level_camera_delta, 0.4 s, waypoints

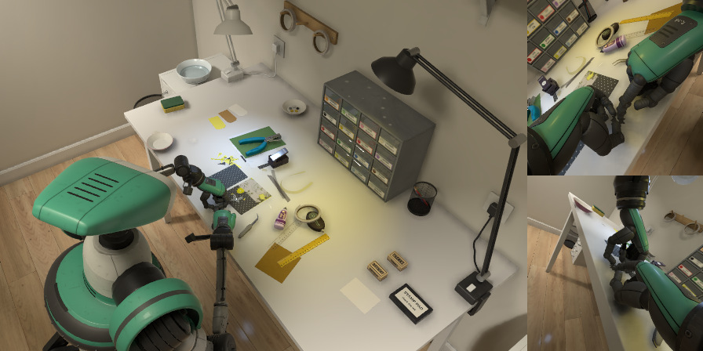R -153 1295 1011, -5 93 37, -1 -38 93, 0, tips 32 78 94, 29 111 121, 5 40 64, -10 37 59, -22 37 54. L -170 1280 1083, -1 99 -11, -99 -2 -11, 5, tips 18 -33 106, 18 -61 108, 6 -43 75, -10 -40 66, -21 -39 60. Camera 1280, 0 72 70, 100 0 0

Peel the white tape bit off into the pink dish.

R500501500500500500500t501500500i500497501m500500500r500500500l500500500 L500507501500499500501t500500500m500501500r500500500l500500500
